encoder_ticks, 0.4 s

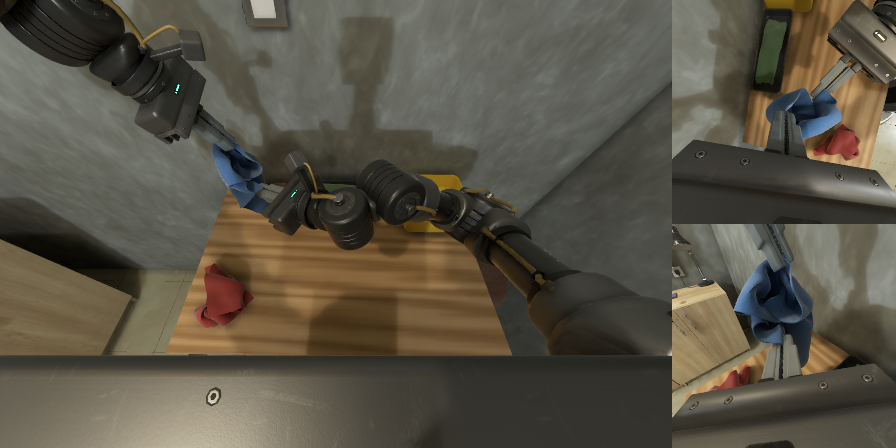R joints 60 7 -66 128 -47 -63 89, 440 146 264, 55 78 -29, 83 -54 13, 2. L joints 128 47 -100 122 -64 21 79, 482 200 349, 25 -38 -89, -96 5 -28, 2. Torso joints 718. Base. Head 0 55. Camera 122 0 603, 57 0 -82, 0 -100 0
2729,2130,1300,3504,1509,1327,3063,2,3503,2582,906,3440,1316,2284,2945,2,718,0,0,2048,2048,2674

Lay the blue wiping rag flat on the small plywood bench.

3058,2130,1209,3525,1223,1530,3548,2,3471,2677,899,3429,1347,2314,2859,1,717,0,0,2048,2049,2674
